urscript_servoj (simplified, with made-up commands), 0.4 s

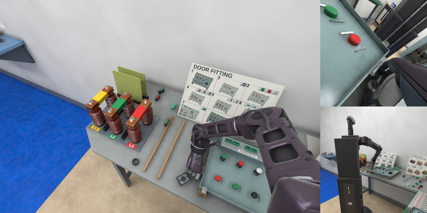R joints 66 35 -125 70 -58 61 41, 344 -206 -2, 0 0 -100, -92 39 0, 17, tips 14 18 90, 14 60 92, 5 37 62, -8 34 55, -18 32 50. Torso joints 819. Base. Head -9 49. Camera 128 -14 717, 65 -10 -75, -15 -99 0
servoj([1.1437, 0.6183, -2.1772, 1.2262, -1.0042, 1.0574, 0.7120])
rq_move(200)
set_thumb([0.014, 0.018, 0.090])
set_index([0.014, 0.060, 0.092])
set_middle([0.005, 0.037, 0.062])
set_ring([-0.008, 0.034, 0.055])
set_little([-0.018, 0.032, 0.050])
set_torso([0.819])
set_base([0.000, 0.000, 0.0000])
set_head([-0.1508, 0.8516])

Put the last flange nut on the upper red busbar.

rq_move(226)
set_thumb([0.014, 0.023, 0.090])
set_index([0.014, 0.053, 0.092])
